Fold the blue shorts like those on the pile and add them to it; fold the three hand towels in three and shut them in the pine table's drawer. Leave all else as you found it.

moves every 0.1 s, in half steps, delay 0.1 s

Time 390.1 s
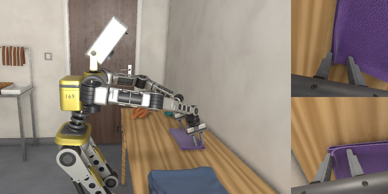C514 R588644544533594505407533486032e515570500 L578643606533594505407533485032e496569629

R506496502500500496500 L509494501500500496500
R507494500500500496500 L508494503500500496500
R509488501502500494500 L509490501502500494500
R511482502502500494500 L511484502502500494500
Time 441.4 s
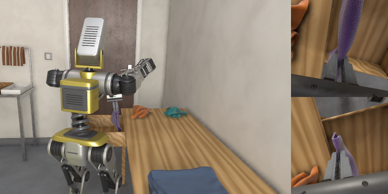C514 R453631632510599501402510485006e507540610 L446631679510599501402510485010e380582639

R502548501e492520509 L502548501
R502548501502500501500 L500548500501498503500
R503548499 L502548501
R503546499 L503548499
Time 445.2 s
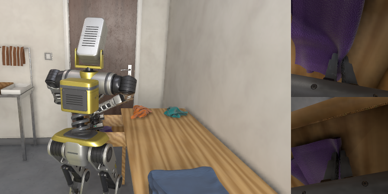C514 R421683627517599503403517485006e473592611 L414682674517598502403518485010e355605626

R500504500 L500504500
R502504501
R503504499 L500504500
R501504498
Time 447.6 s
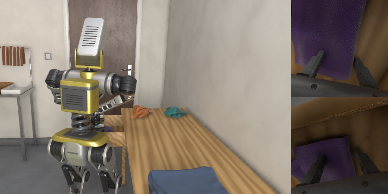C514 R424684628517598502403517485066e474592611 L414683674517599502403517485066e356605626

hold
hold
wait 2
R497486498 L500490500
R494472498 L501480498
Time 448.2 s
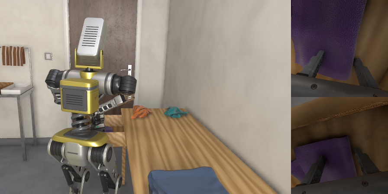C514 R424683628517598502403517485066e474592611 L415682674517598502403517485066e355605626

R493466500 L500472500
R494468498503500499500 L500472500
R494466498 L502470501
R496464500500500500500 L503468499
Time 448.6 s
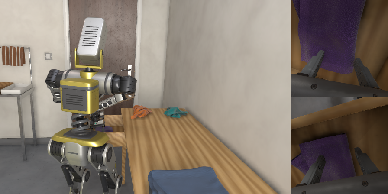C514 R422674627517598504403518485066e475588613 L415675674517598502403517485066e353603627

R503452502499500502500 L507454500502500501500
R512440500498500503500 L511440502501500503500
R513432501500500504500 L515432502500500504500
R516432501500500504500 L515430502498500506500
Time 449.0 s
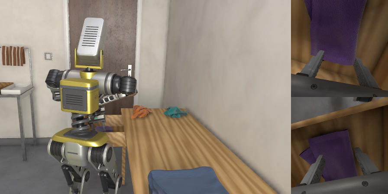C514 R424663628515599503402515485066e481580615 L417664674515599503402516485066e352599629

R515432502500500504500 L516430501
R515430502498500503500 L515432502500500504500
R513430501498500503500 L515432502500500504500
R513436501500500504500 L513436501498500503500
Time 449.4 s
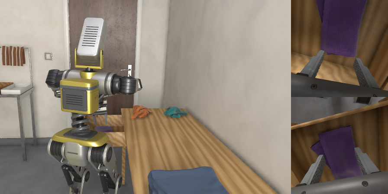C514 R427646628511599503402512485066e489572617 L421647675512599503402512485066e354593633

R509462501 L507460500498500503500
hold
R500500500
hold
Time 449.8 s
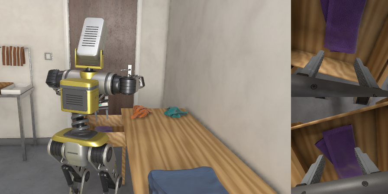C514 R428643628511599502402511485066e491569617 L421643675510599502402511485066e355591634

R503504499499500502476 L503504502500500500472
R514526497496500502500 L513524509503500502500
R528548494492500505500 L524546518506500506500
R535558494491500506500 L529556521506500509500
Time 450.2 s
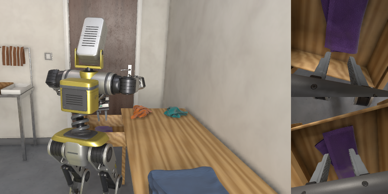C514 R431648627509600500402509485042e494572616 L424649677508600504402509485038e359592634

R537558495493500507500 L531556522508500510500
R535558494494500506500 L528556523509500508500
R535558494494500506500 L528556523507498507500
R535558494491500506500 L530556524507498507500
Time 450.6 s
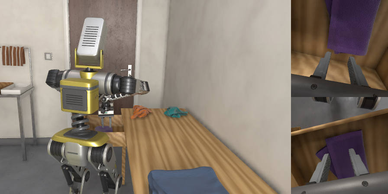C514 R439661626504600494401503484042e501579612 L430661682502600509401503485038e372595634

R533552493492500505500 L529552521507500507500
R519532496 L517532511
R507512500499500502500 L505510503
hold
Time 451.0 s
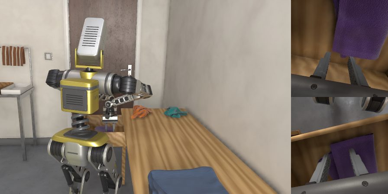C514 R443668625502600491401500484042e505583610 L434668684499599512401500485038e381596633

R500498500 L500498500502500501500
hold
hold
R504518500501500503496 L501516503502500501500
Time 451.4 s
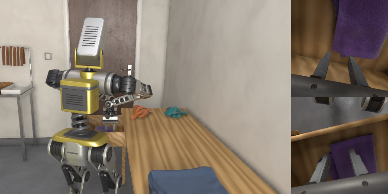C514 R443668625501600491401500484042e505583610 L434668685498599513401500485038e381596633

R508536498 L502534504503500502500
R512542496498502503500 L502542501505500503500
R509540496497502505500e503516492 L502538501507498504500
R508540498500502504500 L503536502507498504500
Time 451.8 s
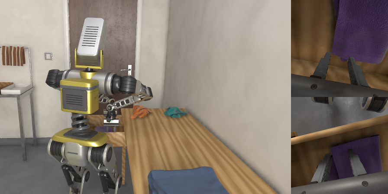C514 R446676625498599489401497485038e506587608 L434676685496599516401498484038e386598630

R508538498500500504500 L503534502505500503500
R506524499 L500524500
R503508499 L500508500
hold
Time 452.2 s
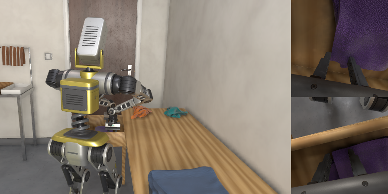C514 R447681625496599489401495485038e506590607 L434681685494598518401497484038e390600628

hold
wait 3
R500502500 L500502500
R500504500 L499504502
R498506499 L500508500
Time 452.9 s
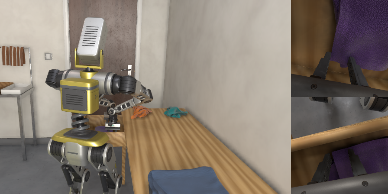C514 R447682624496599489401495485038e506590607 L434681685494598518401497484038e390600628

R500506500 L500508500
R500506500 L499508502
R500506500 L501508503
R498506499 L502508501
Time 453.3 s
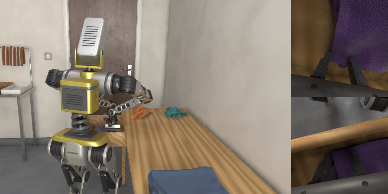C514 R447683624496599489401495485038e505591606 L434683686494598518401497484038e392600627

R500506500 L500506500
R501506498 L499506502
R499506497 L499508502
R499506497 L499508502
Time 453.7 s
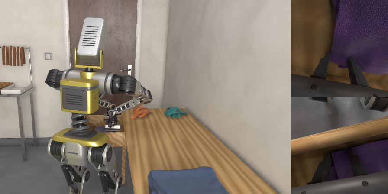C514 R447684624496599489401495485038e505591606 L434684686494598518401497484038e394600627

R500506500
R500506500 L499506502
hold
hold
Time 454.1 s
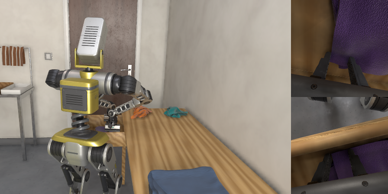C514 R446685624496599489401495485038e505592606 L434684686494598518401497484038e396599626

hold
R501504498
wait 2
R501504498498500499490 L499504502500500500490
R501504498498500499490 L499504502500500500490
R503504499501500498490 L500506500501500498490
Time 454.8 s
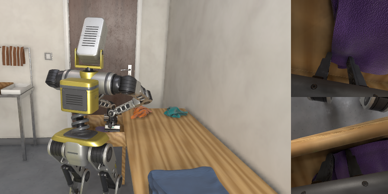C514 R446685624496599489401494485018e505592606 L434684686494598518401496484028e396599626

L500506500501500498490
hold
R503506499498500499500
R503504499498500499491 L501504498500500500491
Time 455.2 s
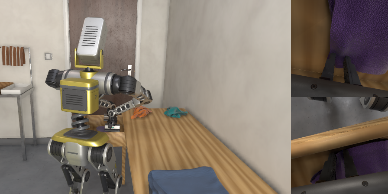C514 R446685624496599490401494485018e505592606 L434684686494598518401497484019e396599626

R503504499498500499491 L501504498500500500491
R504504500498502499495 L498508499500500500494
L498508499500500500494
R504506500499500497500 L498506499500500500494
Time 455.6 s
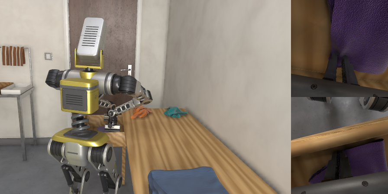C514 R446684624495599490401494486005e505592606 L435684686494598519401497484007e396599626

R503506499
R503504499
hold
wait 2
R503496499 L495500497
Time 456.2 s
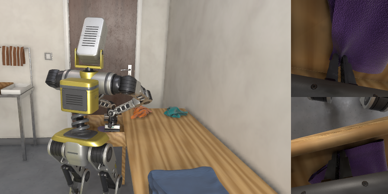C514 R446684624496599490401495485005e505592606 L435684686494598519401497484007e395599627

R503488499 L493494496497500501500
R502482501 L492488495
R499480502 L493484496
R499480502498500499500 L495482497
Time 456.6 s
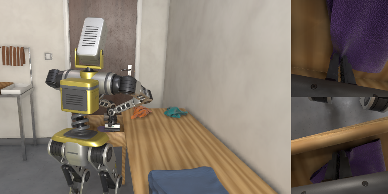C514 R446681624497599489401495486004e506590607 L434682685494598518401497484007e390600628

R497478501 L495480497
R490466501501500498500 L490468496496500500500
R482454498504500498500 L485454498492500497500
R478446498505500496500 L482446498493500496500
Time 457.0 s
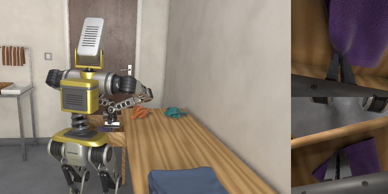C514 R445675624497599490401496485004e506586608 L432676685494599516401497484007e383599631

R478446498505500496500 L483446496492500495500
R478446498504500498500 L483446496490500496500
R478448498504500498500 L485446498490500496500
R479448496505500496500 L482448498492500497500
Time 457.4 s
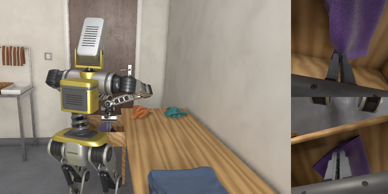C514 R440663624499600493401498485004e505580611 L428664684498599510401499484007e374595634

R478446498505500496500 L482448498493500496500
R478446498505500496500 L483446496492502495500
R479448499505500496500 L483446496490502496500
R481448497505500496500 L482446498490500496500
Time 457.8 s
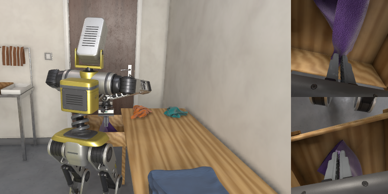C514 R435652623502600497401502485004e502574613 L425652683501600504401502485007e368592636

R481446497505498496500 L484446499493498496500
R488438500503496495500e489454510 L487438499496496495500
R497428501502494494500e496450507 L488428497499494494500
R503424502502492494500e498452503 L488424497502494494500
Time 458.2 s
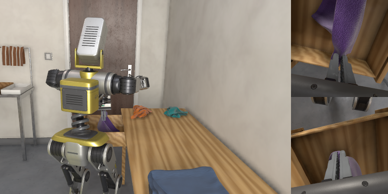C514 R432639623505600500402505483004e499565615 L421639683504600500402504483007e363587637

R504424500502492494500 L489424498502492494500
R504424500502492494500 L488424500502492494500
R505424503502492494500 L489426498499492494500
R505424503502492494500 L488424500500492493500
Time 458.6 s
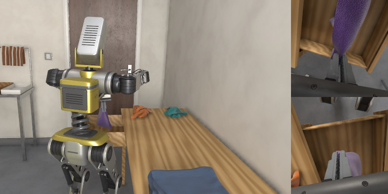C514 R433622623509600502403509478004e499555615 L419623682509600502403509478006e358581638

R503424502500492493500 L489424498502492494500
R502424501500492493500 L487422499502492494500
R503424502502492494500 L489422498502492494500e483456508
R503424502502492494500 L489424498500492496500e480448506
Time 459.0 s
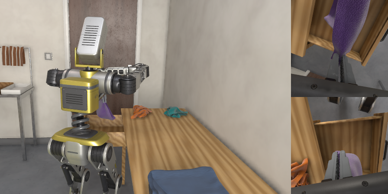C514 R434605624514599504405514472004e498546614 L416606682514599504405514472006e354574639

R504428500502494494500 L489430498500492496500e485450505
R503456499500496496500 L493456500e492468502
R502486501 L497486501e496490500
L500500500498500499500e500500500
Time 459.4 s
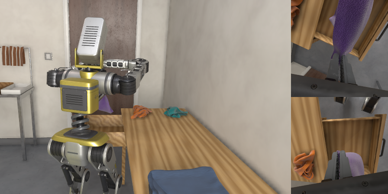C514 R435593624517598505407517469004e497541613 L415594682516599505407517468006e352567640

L500500500e500500500
Le500500500
hold
hold
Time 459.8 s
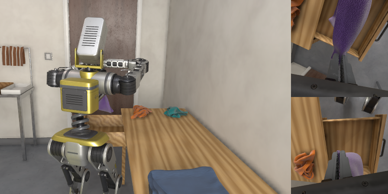C514 R435593624517598505407517469004e497541613 L415594682516599504407517468006e352567640

hold
hold
hold
hold
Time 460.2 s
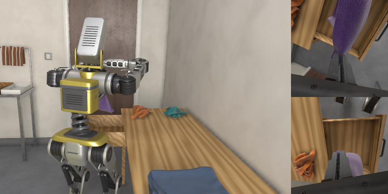C514 R435593624517598505407517469004e497541613 L415594682516599504407517468006e352567640

hold
hold
hold
hold
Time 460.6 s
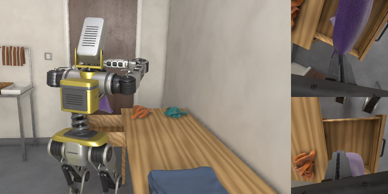C514 R435593624517598505407517469004e497541613 L415594682516599504407517468006e352567640

hold
hold
hold
hold
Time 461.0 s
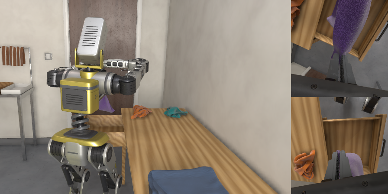C514 R435593624517598505407517469004e497541613 L415594682516599504407517468006e352567640

R522476507503486495500e512462484 L498476492503486495500e483488496
R544450514506472490500e525442471 L496450483508472491500e468470494
R552438514509466487500e533444467 L495436478510466488500e465468492
R551442516509466487500e533446464 L497440479508468488500
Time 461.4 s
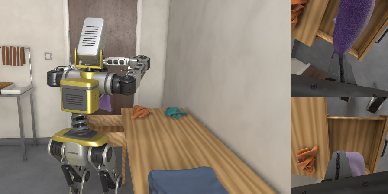C514 R441587626520597510412523457004e502532608 L414587679519597511412522457006e347563638

R552442519508468488500e533446459 L496440481508468488500
R550442518508468488500e533448455 L497440479508468488500
R550442515508468488500e534460458 L497440479508468488490
R549442517509468487500e532466457 L494442480508468488500e479462489
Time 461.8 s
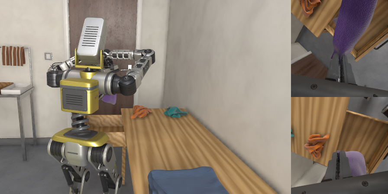C514 R453573630525594523430534437004e509521599 L413572674525594524430534438005e343558637

R537446521509468489500e527466458 L493446477509468489500e477460488
R524450522510470492500e521476466 L491450473510470492500e485468490
R518452523512472493500e521488475 L492454471509472494500e488466490
R518454523512472493500 L492454471510472495500e485456486
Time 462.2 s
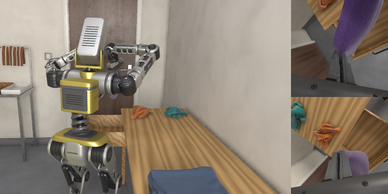C514 R459563634524591534446542427004e514516592 L412563670524591535445542428005e339550635

R517454522512472493500 L490454470512470493500e485452483
R517454522510472495500 L490454470512470493500e487452483
R518454523510472495500 L489454472509472494500e491448480
R517454522512472493500 L490454470509472494500e495446478
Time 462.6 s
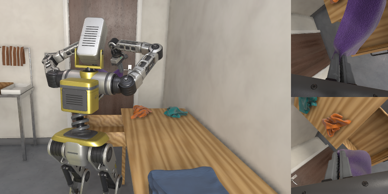C514 R463553639520587546463550421004e519516588 L410553663519586547464551422005e337539631

R517454522512470493500 L490454470510472495500e496446476
R516456520510472495500 L489456472510474495500e498450477
R511472512507484497500 L495472482505484496500e500470486
L499492494501494498500
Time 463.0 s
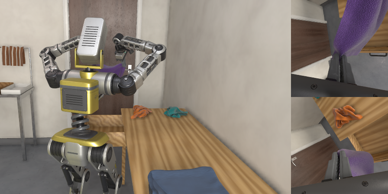C514 R466543644513582556481557420004e523516585 L408543657513582556481558420005e336530626

hold
hold
hold
hold
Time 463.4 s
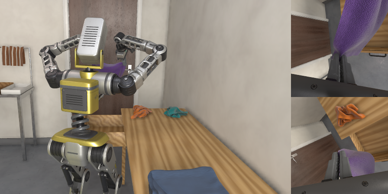C514 R466543644513582556482558420004e523516585 L408543657512582556482557420005e336530626

hold
B500500499
B500500494
B500500486
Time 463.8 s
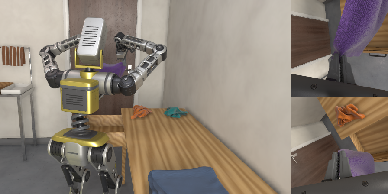C514 R467543643513582556482558420004e523516584 L409543657513582556481557420005e337530627

B500500477
B500500469
B500500461
B500500453
